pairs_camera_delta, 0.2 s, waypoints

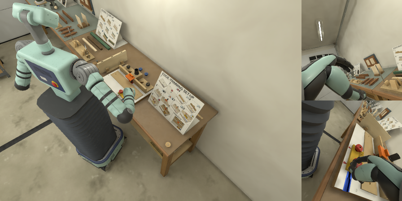R -188 12 1387, 5 70 71, -35 -65 67, 0, tips 28 66 79, 24 86 104, 4 33 54. L -982 -472 1531, 25 -23 94, 26 95 17, 60, tips 12 -3 104, 18 -76 105, 4 -76 105. Base. Camera 1182, 0 -61 -80

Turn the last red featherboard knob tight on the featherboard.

R: position x=-9 y=-16 z=+12 rotation rx=+0.0 ry=-0.2 rz=+0.0 thumb thumb_x=+0 thumb_y=+0 thumb_z=+0 index index_x=+2 index_y=+5 index_z=-2 middle middle_x=+0 middle_y=+0 middle_z=+0 | L: position x=+0 y=-1 z=+1 rotation rx=-0.1 ry=+0.0 rz=+0.0 grip=+1 thumb thumb_x=+0 thumb_y=+0 thumb_z=+0 index index_x=+0 index_y=+0 index_z=+0 middle middle_x=+0 middle_y=-1 middle_z=+0 | base forward=+0 left=+0 turn_left=+0.0
